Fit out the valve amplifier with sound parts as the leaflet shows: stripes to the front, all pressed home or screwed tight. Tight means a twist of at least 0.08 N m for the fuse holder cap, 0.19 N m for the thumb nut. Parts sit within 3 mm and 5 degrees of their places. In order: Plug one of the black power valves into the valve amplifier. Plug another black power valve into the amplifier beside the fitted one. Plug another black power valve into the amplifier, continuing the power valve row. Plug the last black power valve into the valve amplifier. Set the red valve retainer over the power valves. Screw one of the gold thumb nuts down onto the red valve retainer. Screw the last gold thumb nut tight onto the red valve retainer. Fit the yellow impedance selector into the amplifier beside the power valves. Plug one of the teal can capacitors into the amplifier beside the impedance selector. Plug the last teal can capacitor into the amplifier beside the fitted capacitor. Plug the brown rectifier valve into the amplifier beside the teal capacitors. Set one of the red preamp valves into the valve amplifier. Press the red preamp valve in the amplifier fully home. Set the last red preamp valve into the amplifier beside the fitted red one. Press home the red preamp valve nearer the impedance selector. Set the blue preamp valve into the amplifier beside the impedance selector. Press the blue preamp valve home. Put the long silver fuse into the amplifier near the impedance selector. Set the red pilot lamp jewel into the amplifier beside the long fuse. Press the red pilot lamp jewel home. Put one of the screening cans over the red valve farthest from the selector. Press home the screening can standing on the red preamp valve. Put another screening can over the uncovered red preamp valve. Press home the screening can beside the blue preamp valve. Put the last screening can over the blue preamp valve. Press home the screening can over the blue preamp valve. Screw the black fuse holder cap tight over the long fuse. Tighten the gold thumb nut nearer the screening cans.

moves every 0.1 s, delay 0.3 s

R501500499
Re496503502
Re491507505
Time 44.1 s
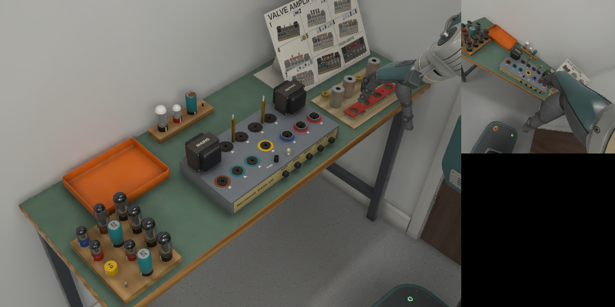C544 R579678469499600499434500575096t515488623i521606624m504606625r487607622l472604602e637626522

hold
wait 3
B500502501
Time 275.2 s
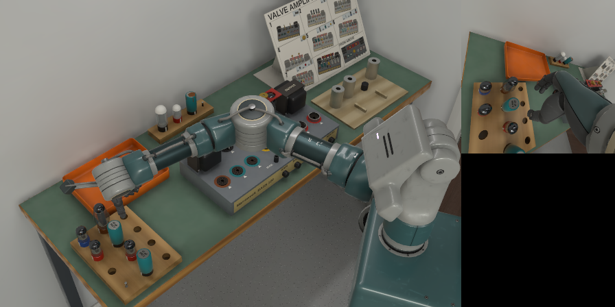C544 R431753465503600500489500599049t515515625i524579626m507578625r490540566l478539560e510696472

R501504500
R501500499500500500500
hold
hold
hold
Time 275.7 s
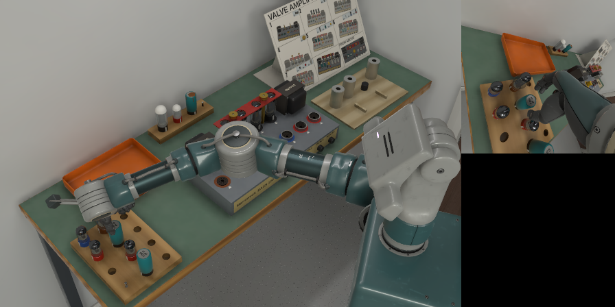C544 R427762462503600500503500600049t515515625i524579626m507578625r490540566l478539560e504702461

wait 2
R500499498500500502500t500506500i500494500m500495500
R499501498500500503500
R499506498i500494500m500495500
R500513498t499505500i500494500m500495500
R501516498t499505500i500494500m500495500
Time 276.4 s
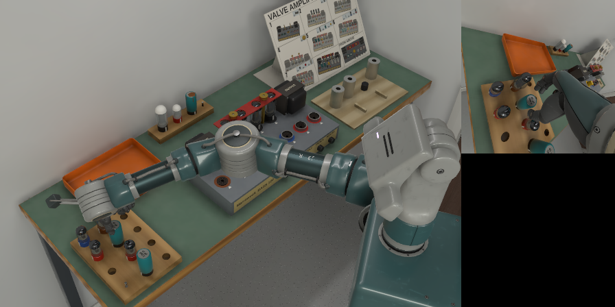C544 R427762462501600500503500600043t516517625i524576626m507576625r490540566l478539560e505702462

R501515499t500506500i500493500m500495500
R501508499t500501500i500498500m500495500
R501502499m500495500
Rt501508498i500494499m500498499
Rt502520495i499489497m499494497r500501498l501501498
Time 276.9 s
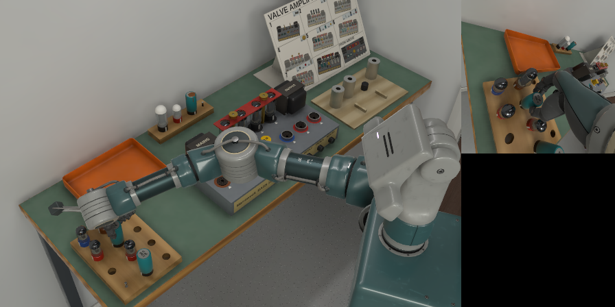C544 R426769462500600500503500600030t515523625i524568626m507569626r490540566l478539560e505705461

Rt502526493i499487497m499492497r500500497
Rt502524493i498488496m499492497l501501497
Ri498487496m500492497r500500497
Rt503523493r500500497l501500498
R501498499t504525492i498485496m500490496l500500498
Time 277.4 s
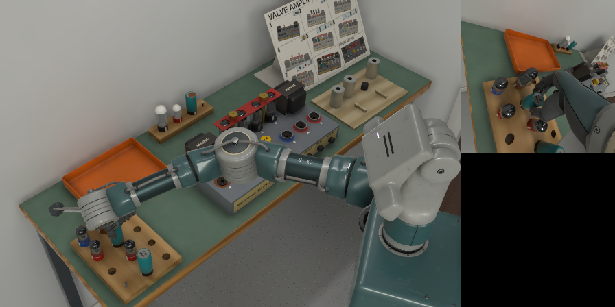C544 R426769462500600500503500600027t514525625i525567626m506566625r490540564l479540558e505706461

R501490499t504527491i497484495r500500497l500500498
R503480500500499500500m500489496l500500498
R510473505501496500500t504527491r500501497l500501498
R518471511501492500500l500501498
R526472519500487500500t504529490i498482494m499488495r500501498l500501498
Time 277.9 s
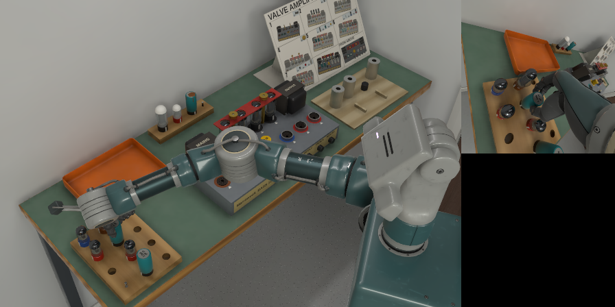C544 R426767462500600500502500600027t514525624i524568626m506566625r490540560l479540554e505705461

R533476523499483500500t504532488i497481494m499487495r500501498l500501498e534480549
R536480525500482500500t505535486i497479493m499485494
R537484524500482500500t505536486r500501499
R536487524500482499500r500502499
R536488524500482499500
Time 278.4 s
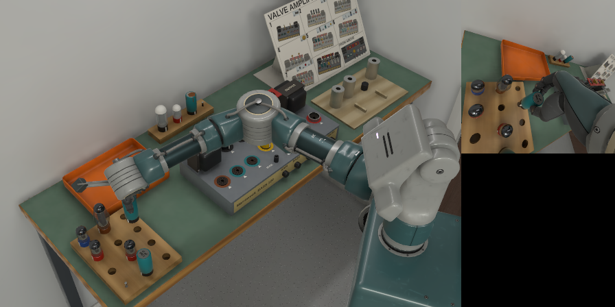C544 R439753471499600500481500598026t514526624i524568626m506566625r490541557l478542551e516696481

R536490525500482500500e551495532
R536491525500482500500e553497528
R536492525500482500500e556498524
R535493524500482500500
R535493524500482500500
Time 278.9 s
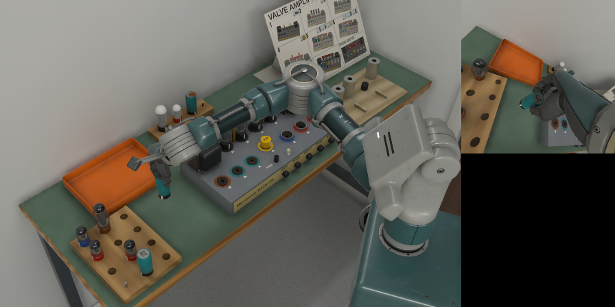C544 R458747486499600501449499586026t514526625i525567626m505566625r490543556l478542551e541691502

R535494525499482500500
R536495525500482499500
R536496525500482500500
R535497524500482500500
R536499525500482500500
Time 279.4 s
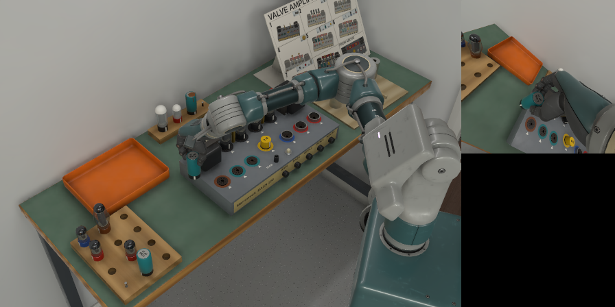C544 R475744499499600500425499567026t514526625i525567626m505566625r490543556l478542551e571693513

R536500525500482500500
R535501525500482500500
R535504525500481500500i496478492m500486494
R535507525500482500500
R533512523500484500500
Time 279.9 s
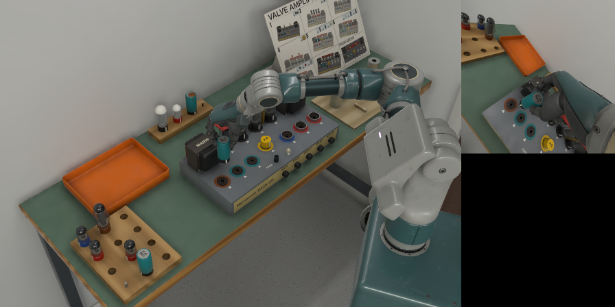C544 R496743515499600500406499535026t514526625i525567626m505566625r490543556l478542551e599697512

R528517519500486500500
R517520511501490500500
R507518504
R502511499
hold
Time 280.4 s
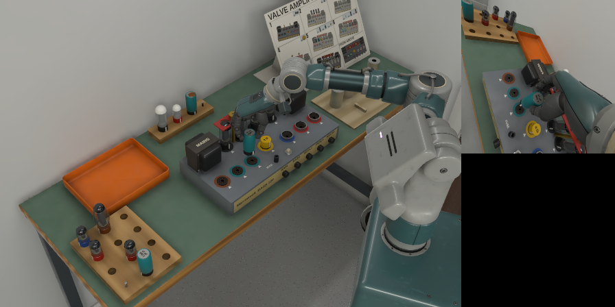C544 R511749527499600500400499508026t514526625i524567626m506566625r490543556l478542551e615700507

hold
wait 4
R501500499
R502501499499499500500
R503502499
R502503499
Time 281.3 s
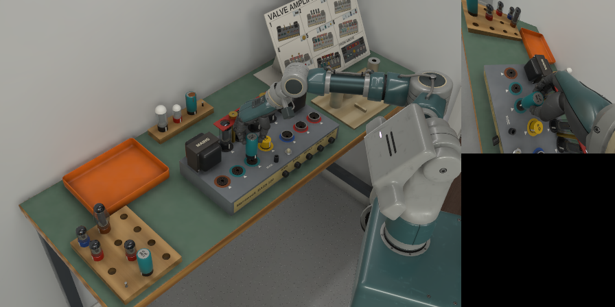C544 R513754528499600501400499505026t514526625i524567626m506566625r490543556l478542551e616700507

R501504498
R500504498
R500504498
R501504499
R501503499
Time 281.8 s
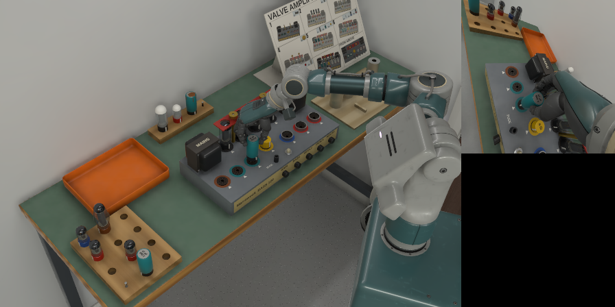C544 R514756529499600500400499504026t514526625i524567626m506566625r490543556l478542551e616700507

hold
hold
hold
R500499498500501500500
hold
R501501498
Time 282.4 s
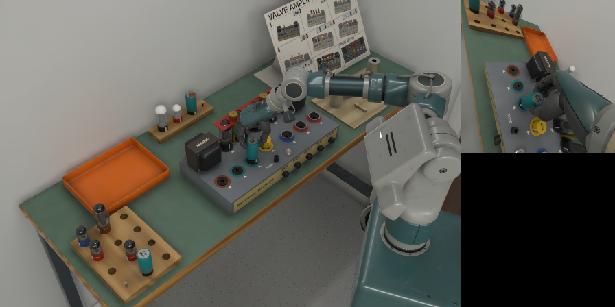C544 R514758529499600500400499504026t514526625i524567626m506566625r490543556l478542551e616700507

R501503499
R501507499
R501512499
R501516499
R501520499i497480493m500486494
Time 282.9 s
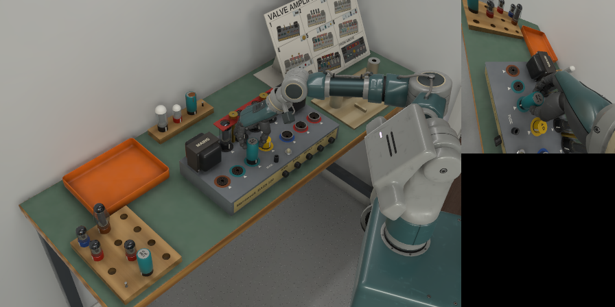C544 R513759528499600500400499505026t514526625i524567626m506566625r490543556l478542551e616700507

R502520499
R502519499
hold
hold
R502508499t504529491i498486496m500490497e501504499
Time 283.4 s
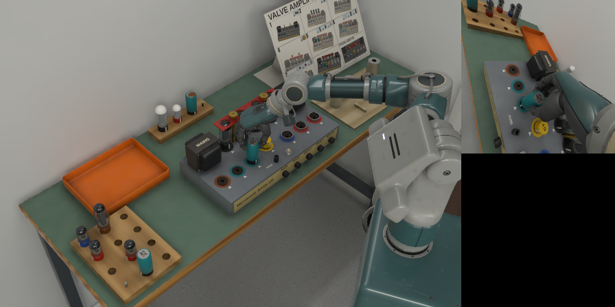C544 R513760529497600500400497505025t514525625i524566625m506564623r490543556l478542551e616700507

R502500499t501510498i499495499m500497499
R501498498t500499500i499500500m500500499
R501497498t500498500i500501500m500501500
R501492498t500499500i500501500m500502500
R501485498t500498500i500502500m500502500
R500479497t500494499i500505499m500506500r500499501l500499501
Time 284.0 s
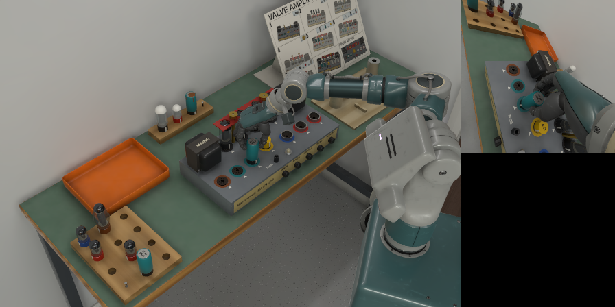C544 R513760529499600500400499504027t514524625i524567625m506565624r490543556l478542551e616701507

R497475494t501491499i500511499m500512501r500499502
R489474485500501500500t501493500i500509500r500498506l501498505
R481476474t501497500i500505500m500506501r500499504l501499504
R474482464500501500500r500497505l500500504
R470487459500502500500r500498504l500499504
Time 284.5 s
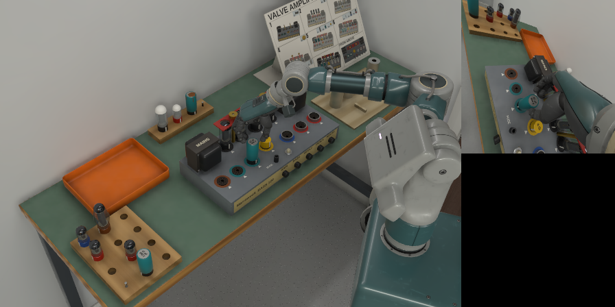C544 R513752528499600500400499505041t514517624i524574625m506572624r490542557l478541551e616701507

R468492457501502500500l501499504
R467494457501502500500e468493509
R467497456500502500500r500501501e465491507
R468499456500502500500r500501501e462490506
R468500456e460492505
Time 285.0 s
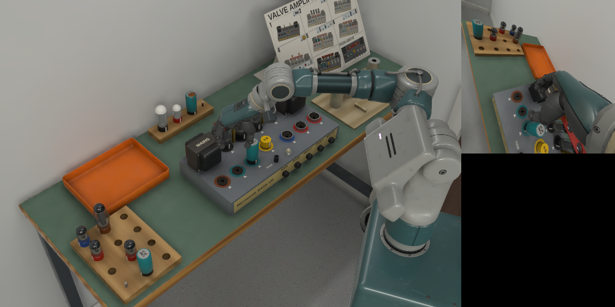C544 R501743512499600500400499507049t515514624i524579625m506578625r490539563l478539558e606699511

R468501457500502500500r500501501e456492503
R468503457500502500500e453492500
R468504456500502500500e451493497
R468505456e451494494
R468507457501502501500
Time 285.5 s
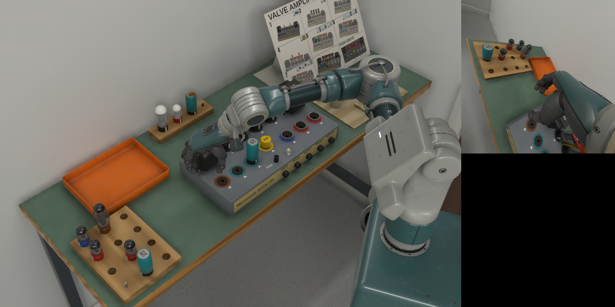C544 R481742486499600500401499511049t515514624i524579625m506578625r491540565l479539559e583694514

R469509458
R469511457500502500500
R469513458500502500500
R469516459e453505477
R473521463500501501500e461506478
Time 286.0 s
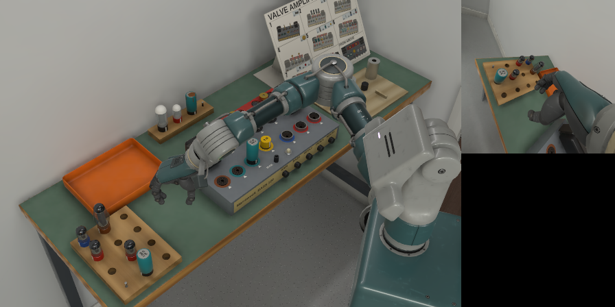C544 R464746463499600501401499514049t515514624i524579625m506578625r491540566l479539559e555691509

R478524470500501501500
R488524482
R495519492
R500512497
hold
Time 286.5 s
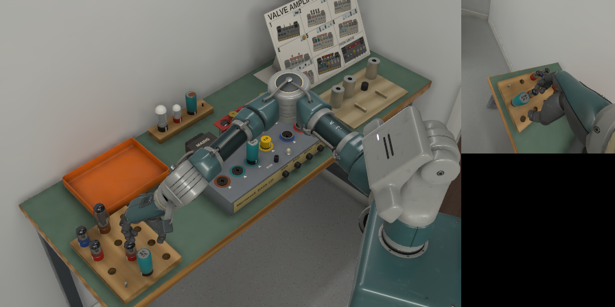C544 R448757443499600501401499516049t515514624i524579625m506578625r491541566l479539559e532695496

hold
hold
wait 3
R501507499t500505500i500495500m500496500
R501514499501501500500
R501517499t500505500m500496500
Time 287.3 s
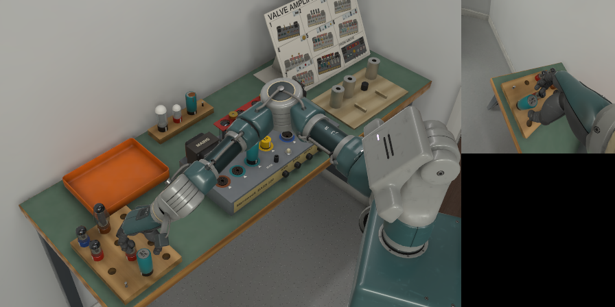C544 R447762441499600501401499517049t515514624i524579625m506578625r491541566l479539559e529698495

R500515499t500504500i500496500m501496500
R501510499t500504500i500496500m501496500
Ri500496500m500496500
Rt500504500i500496500m500496500
Rt500504500i500496500m500496500
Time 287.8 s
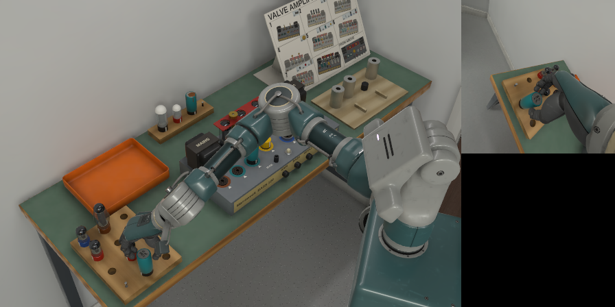C544 R447769441499600502402499517039t515520624i524574625m506574625r491541566l479539559e529702494

Rt500504500i500499500m500496500
Rt500499500i500501500m500496500
Rt501505499i499498499m500498499
Rt501516496i499492498m500494497r499500498l500500498
Rt501519495i499491498r499500497l500500497
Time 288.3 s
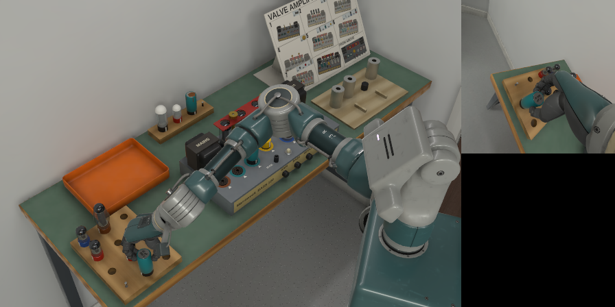C544 R447769441499600502402499517030t515523624i524569625m507568625r491541566l479539559e529702494

Rt501519495m499493497
Rt502519495i499491498m499492497r500500497l501500497
Rr500500497
Ri498490498m500491497l501501498
Rr500501497l500501498
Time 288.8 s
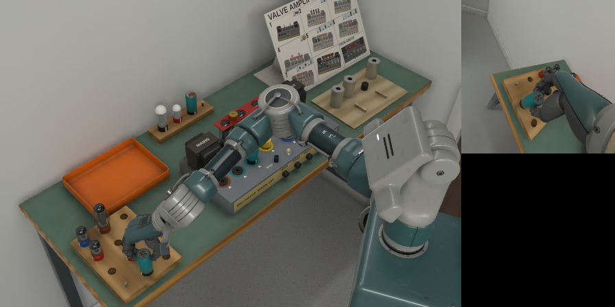C544 R447770441499600502402499517028t515525624i524569625m507567625r490540564l479539557e529702494

hold
R500498498t502523493i499488497m500489496r500501497l500500498
R500490499t503526492i499486497m500488496l500501498e500493500
R501480500500499500500t503526491i498486496r500501498e503486503
R507473506500495500500t503529490i498485496m499486495
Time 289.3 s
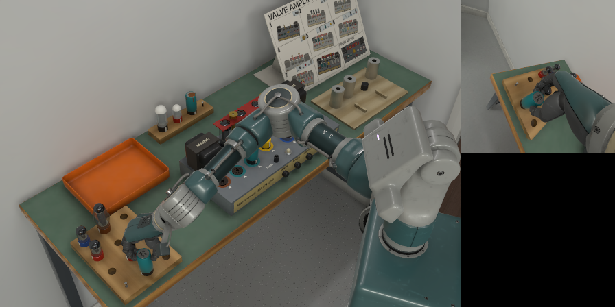C544 R447769441499600502402499517027t515525624i523569625m506567625r490541560l479540554e529702494

R513470514500491500500t503531489i498484495m499485494r500501499l500501499
R517471523500487500500t504534487i498482494m499484493r500501499
R521477527500484500500
R523481529500482500500
R523484529500482500500
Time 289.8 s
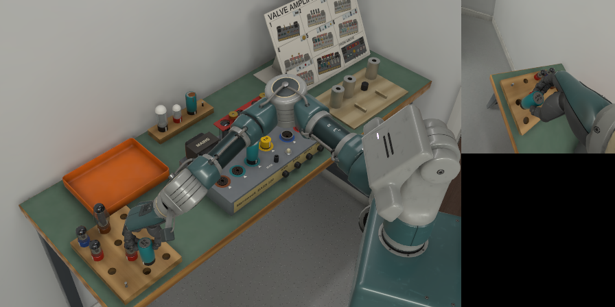C544 R449759444499600501401499510027t515526624i524568625m506566625r490542557l478541552e534696498

R523487528500482500500
R523488528500482500500e538497512
R523490529500482500500
R523491529500481500500
R523492529500481500500
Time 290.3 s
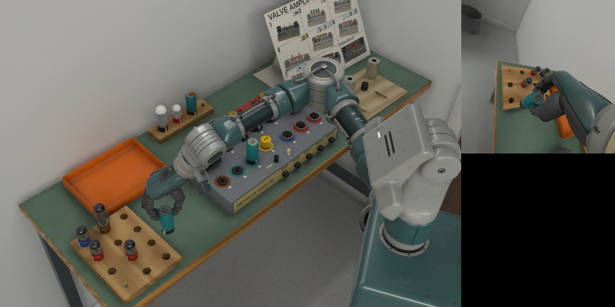C544 R461749460498600501402499479026t515526624i525568625m506566625r490543556l478542551e555693509

R524493529501482500500
R524494529501482500500
R523495528500481500500
R523496528500481500500
R523496529500482500500
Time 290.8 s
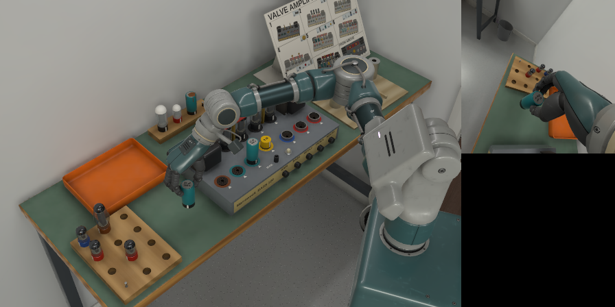C544 R473745477497600501415498448026t515526624i525568625m506566625r490543556l478542551e572694513

R523497529501482500500e507500500
R523498529501482500500e505499500
R523500529500482500500e503500500
R523502529500482500500
R523504529501482500500
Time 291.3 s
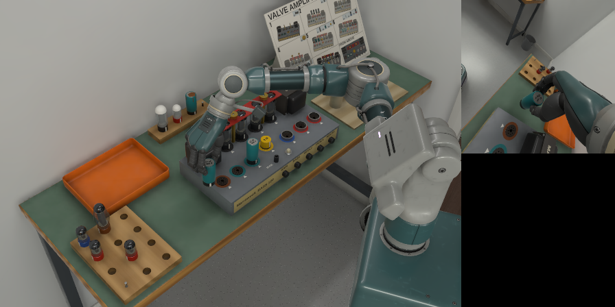C544 R485743494497600500437498422026t515526624i525568625m506566625r490543556l478542551e580696514

R523507529501482500500
R521512526501483499500
R518517522500486499500
R511520513500491500500
R505519504501496500500
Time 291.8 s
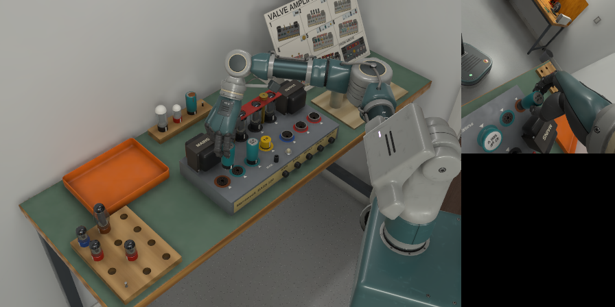C544 R497745510497600500466499406026t515526624i525568625m506566625r490543556l478542551e582697514

R502511500
hold
hold
hold
hold
